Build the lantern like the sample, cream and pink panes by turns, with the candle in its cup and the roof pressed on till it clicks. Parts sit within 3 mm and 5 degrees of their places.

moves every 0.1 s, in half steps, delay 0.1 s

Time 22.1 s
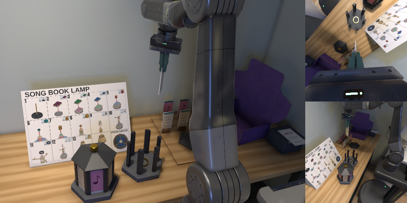C531 R519613496499600501404499530002e536527408

R463506454498538500500
R465508456498538500500
R467514460500538500500
R472522464500538502500
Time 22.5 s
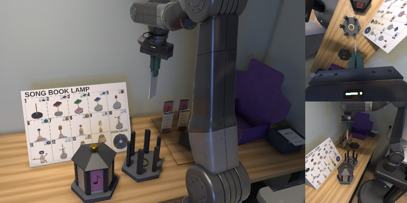C531 R511614486500600500417500555002e535525402

R476530470500538502500
R480540477500538500500
R487552481498536500500
R491564485498536500500
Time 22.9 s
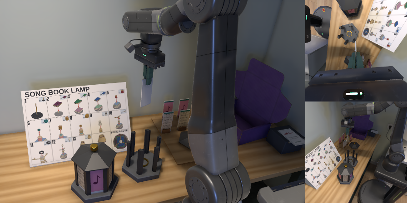C531 R505620480500600501435499576002e534525399

R491570489500536500500
R491572491500534500500
R493570490500530500500
R497556492500522502500
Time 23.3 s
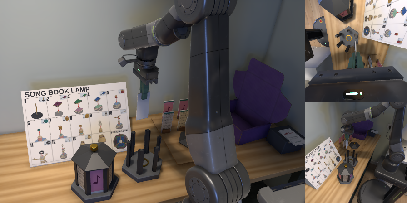C531 R503635478500600500457500590002e530527404

R500538496502512502500
R502518498
R502506498500500500500
hold
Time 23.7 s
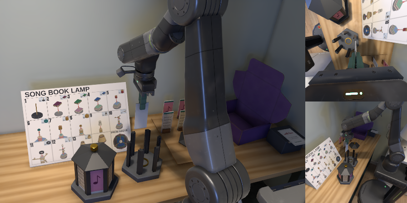C531 R503645477500600500468500595002e527529408

hold
hold
hold
R502498498
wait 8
R502500498
R504504498
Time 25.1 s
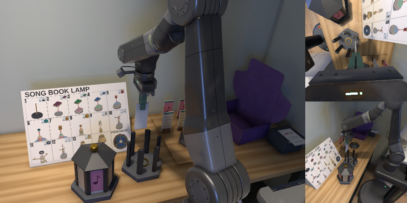C531 R503645477500600500467500595002e527529408

R504508498
R502510498
R500508498
R500508498
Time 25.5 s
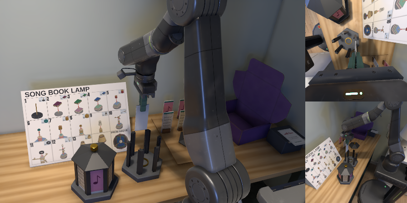C531 R503647477500600500467500595002e527529409

R502508498
R502508500
R502508500
R502508498
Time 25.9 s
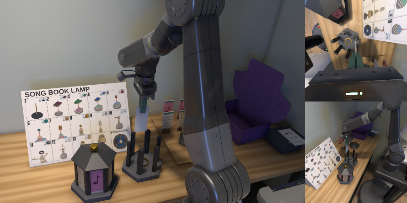C531 R503648477500600500467500595002e526530410

R502506498
hold
hold
hold
R500514498
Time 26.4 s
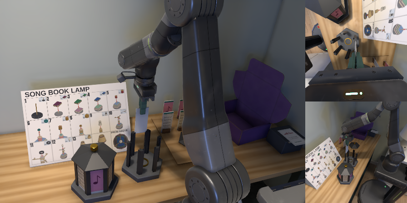C531 R503650477500600500467500595002e526530410

R500532498
R500544496500500498500
R500548498
R500556498
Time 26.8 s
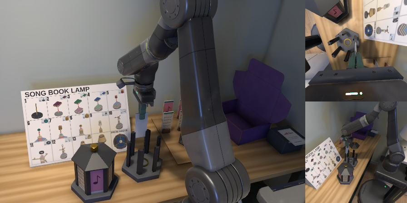C531 R503657477500600500467500595002e523532414

R502564498
R502566498
R502560498
R502546498
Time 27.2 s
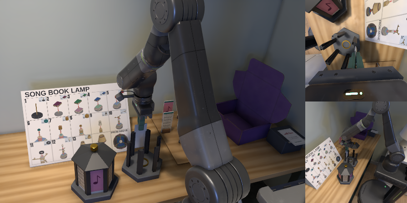C531 R503671477500600500467500595002e518538421

R502532498
R502522498
R502516498
R500508498
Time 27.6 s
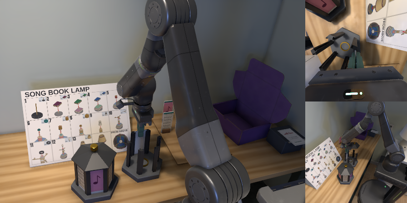C531 R503677477500600500467500595002e515542426

hold
hold
R502502498500500500514
hold
hold
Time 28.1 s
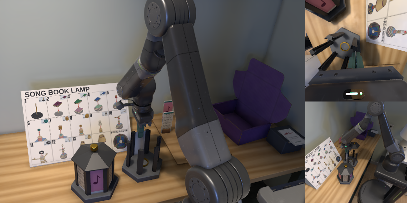C531 R503678477501600500467500595003e515542427

R500500498
R500486498
R502466498
R502456498500500500508
